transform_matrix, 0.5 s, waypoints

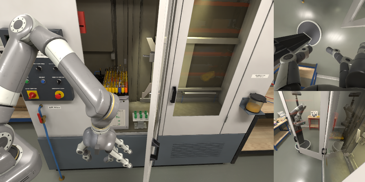R 283 -262 1160, -1 17 -99, 57 -81 -15, 45, tips 0 -35 176, 30 125 157, 0 33 178, -30 125 157. Base. Camera 5 -603 1717, 73 45 -51, 54 -84 3
matrix: 0.819 0.574 -0.013 0.283 0.567 -0.806 0.171 -0.262 0.088 -0.148 -0.985 1.160; gripper: 0.045; thumb: 0.000 -0.035 0.176; index: 0.030 0.125 0.157; middle: 0.000 0.033 0.178; ring: -0.030 0.125 0.157
base: 0.000 0.000 0.000

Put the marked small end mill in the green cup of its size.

matrix: 0.639 0.769 0.009 0.415 0.749 -0.625 0.221 -0.146 0.176 -0.134 -0.975 1.127; thumb: 0.000 -0.036 0.176; index: 0.030 0.124 0.157; ring: -0.030 0.124 0.157
